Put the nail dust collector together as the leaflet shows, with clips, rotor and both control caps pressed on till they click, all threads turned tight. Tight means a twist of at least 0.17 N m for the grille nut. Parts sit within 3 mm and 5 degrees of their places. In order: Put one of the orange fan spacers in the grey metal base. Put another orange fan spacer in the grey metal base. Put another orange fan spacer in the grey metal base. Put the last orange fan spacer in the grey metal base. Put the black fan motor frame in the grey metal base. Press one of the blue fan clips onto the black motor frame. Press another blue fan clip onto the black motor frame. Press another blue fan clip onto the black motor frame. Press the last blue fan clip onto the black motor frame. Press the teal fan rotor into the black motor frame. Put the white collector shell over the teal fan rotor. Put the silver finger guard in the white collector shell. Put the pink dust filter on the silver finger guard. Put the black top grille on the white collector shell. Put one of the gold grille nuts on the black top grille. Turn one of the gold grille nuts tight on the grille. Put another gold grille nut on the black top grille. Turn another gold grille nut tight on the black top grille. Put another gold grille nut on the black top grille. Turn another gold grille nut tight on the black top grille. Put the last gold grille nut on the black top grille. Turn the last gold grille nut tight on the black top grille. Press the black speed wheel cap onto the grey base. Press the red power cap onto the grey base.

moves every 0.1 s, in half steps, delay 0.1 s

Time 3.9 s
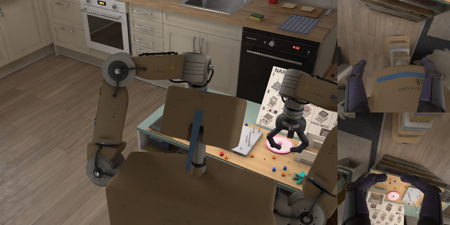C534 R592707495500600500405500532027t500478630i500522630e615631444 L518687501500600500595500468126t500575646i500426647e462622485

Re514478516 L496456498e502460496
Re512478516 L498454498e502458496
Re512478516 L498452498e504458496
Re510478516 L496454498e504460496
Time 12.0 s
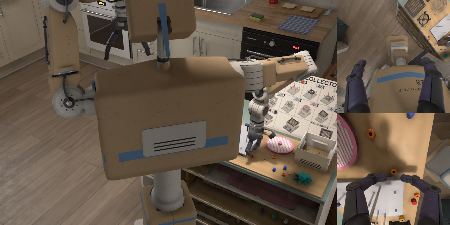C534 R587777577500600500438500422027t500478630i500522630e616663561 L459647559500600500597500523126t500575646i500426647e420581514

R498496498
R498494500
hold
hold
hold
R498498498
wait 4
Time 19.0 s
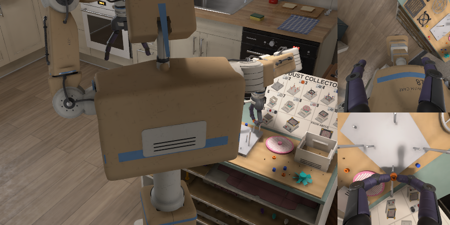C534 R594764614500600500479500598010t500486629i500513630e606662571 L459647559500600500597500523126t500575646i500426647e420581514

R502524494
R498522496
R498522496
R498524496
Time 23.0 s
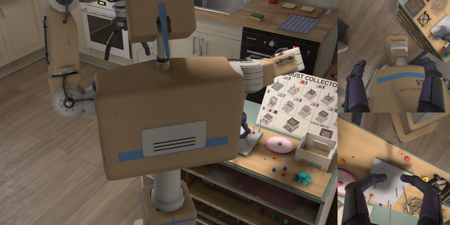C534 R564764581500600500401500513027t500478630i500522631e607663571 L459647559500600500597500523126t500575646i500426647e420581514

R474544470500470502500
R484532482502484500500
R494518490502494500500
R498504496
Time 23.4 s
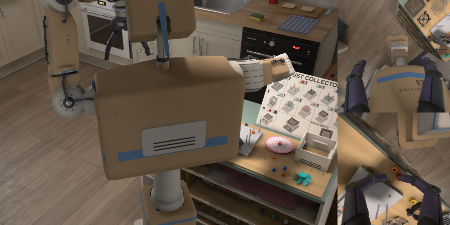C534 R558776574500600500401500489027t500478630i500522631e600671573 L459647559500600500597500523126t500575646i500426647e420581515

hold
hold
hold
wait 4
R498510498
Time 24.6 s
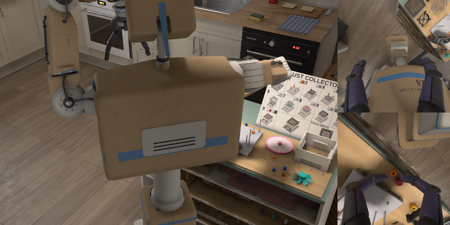C534 R558781574500600500401500488027t500478630i500522631e599675573 L459647559500600500597500523126t500575646i500426647e420581515

R500514496500500500500
hold
hold
Rt500506501i500496501
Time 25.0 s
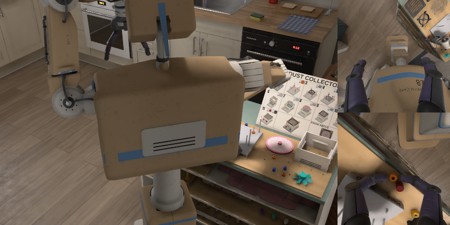C534 R557785574500600500401500488027t500478629i500522630e598677573 L459647559500600500597500523126t500575646i500426647e420581515

hold
hold
Rt500503500i500495500
Ri500495500
Rt500503500i500495500
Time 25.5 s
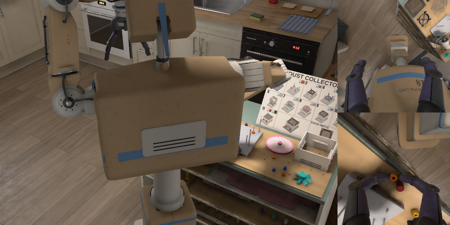C534 R558785574500600500401500488020t500482630i500519630e598677572 L459647559500600500597500523126t500575646i500426647e420581515

Ri500495500
Rt500503500
Rt500503500i500495500
Rt500499500i500500501
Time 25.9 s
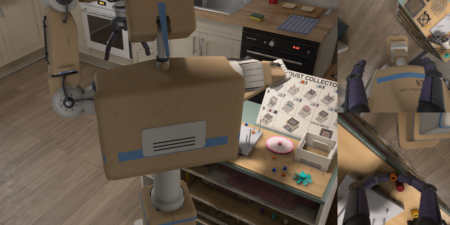C534 R558785574500600500401500488014t500484630i500515630e598677572 L459647559500600500597500523126t500575646i500426647e420581515

Rt500500499i500497499
Rt500503498i500495497
Rt500503499i500495498
Rt500503499
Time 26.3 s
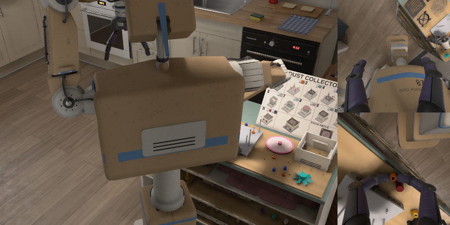C534 R557785574500600500401500488012t500484629i500513629e598677572 L459647559500600500597500523126t500575646i500426647e420581515

hold
hold
R498490498
R498478498
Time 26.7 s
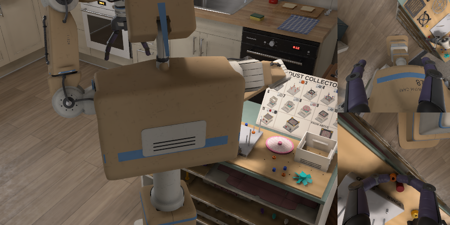C534 R558785574500600500401500488011t500485629i500513629e598677572 L459647559500600500597500523126t500575646i500426647e420581515

R500460500
R502446506
R510440524500498500500
R517440544e514454508
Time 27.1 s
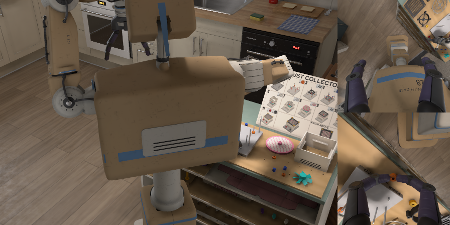C534 R558776576500600500401500488011t500485629i500513630e600672573 L459647559500600500597500523126t500575646i500426647e420581515

R521436562498496500500
R525432570
R529428574500496498500
R529432576500496498500
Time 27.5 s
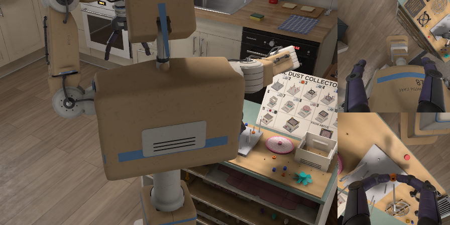C534 R564762590499600500401499485011t500485629i500513630e604662573 L459647559500600500597500523126t500575646i500426647e420581514

R529450582500496500500
R531472588500496500500
R531500588500496498500
R531524584502496498500
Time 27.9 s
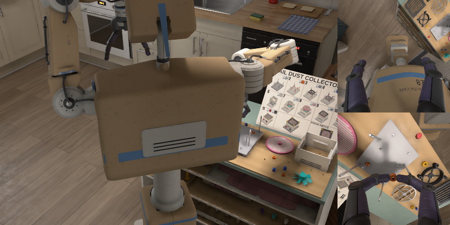C534 R571754609499600499402499482011t500485629i500513630e603656575 L459647559500600500597500523126t500575646i500426647e420581514

R527534570502496498500
R519534554502496498500
R512530530
R504522512
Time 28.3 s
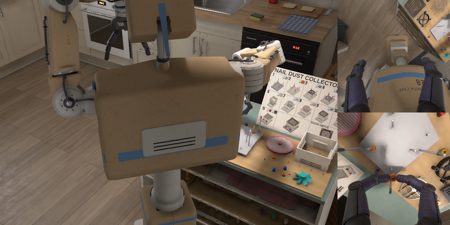C534 R576761624499600499402499479011t500485629i500513630e593660581 L459647559500600500597500523126t500575646i500426647e420581514

R500512502t500503500i500495498
hold
hold
hold
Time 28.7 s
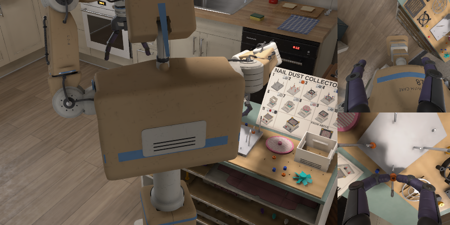C534 R577764625500600499402500479011t500485630i500512630e590663582 L459647559500600500597500523126t500575646i500426647e420581514

Rt500504498i500494498
hold
R498496494
hold
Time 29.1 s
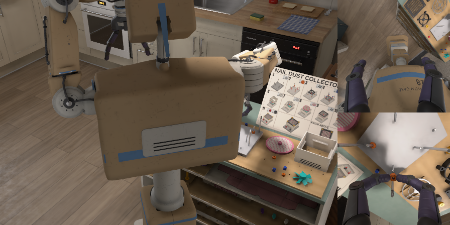C534 R577764625500600500402500479010t500485630i500512630e590663582 L459647559500600500597500523126t500575646i500426647e420581514

hold
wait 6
R500510496
R500522494
R500522494
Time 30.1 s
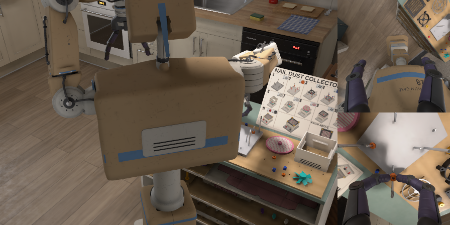C534 R577765625500600500402500479010t500485630i500512630e590663582 L459647559500600500597500523126t500575646i500426647e420581514

R500520496
R498522496
R498524496
R498532496
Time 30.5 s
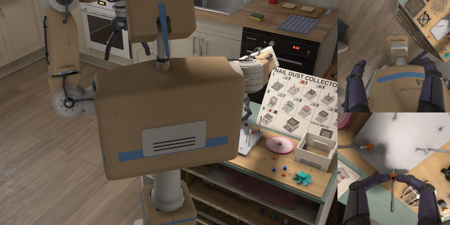C534 R577771625500600499402500479010t500485630i500512630e587667582 L459647559500600500597500523126t500575646i500426647e420581514

R498536498
R498530496
R498518496
hold
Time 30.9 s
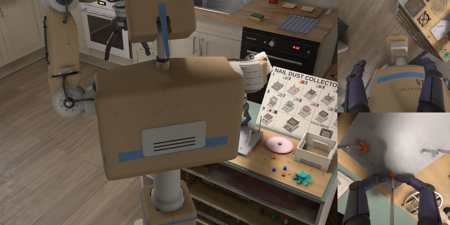C534 R577779625500600499402500479010t500485630i500512630e582673582 L459647559500600500597500523126t500575646i500426647e420581514

R498498496502500500500
hold
hold
Rt500503499i500496498
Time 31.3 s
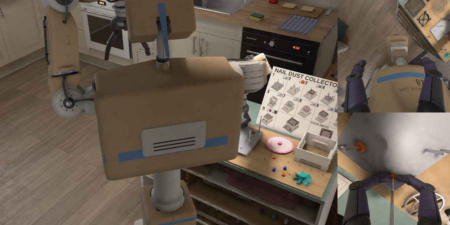C534 R577780625500600500402500479010t500485630i500512630e582674582 L459647559500600500597500523126t500575646i500426647e420581514

Rt500501500i500498500
Rt500499500i500501500
Rt500497500i500503500
Rt500495500i500505500
Rt500492500i500509500
